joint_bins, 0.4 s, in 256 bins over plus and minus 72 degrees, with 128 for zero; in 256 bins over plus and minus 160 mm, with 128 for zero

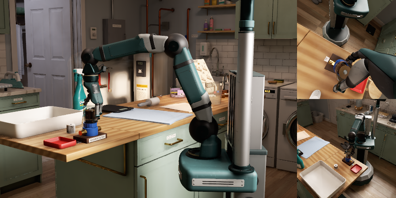R joints 10 13 90 77 -142, 533 -117 124, 40 -45 -80, -54 59 -60, 86, tips 15 -3 124, 21 97 125, 4 97 125. Torso joints 479. Base. Camera 188 1520 425, 6 -99 -15, -100 -6 0

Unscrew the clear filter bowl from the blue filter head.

127 138 115 131 212 222 128 128 128 128 128 128 128 128 128 128 128 128 128
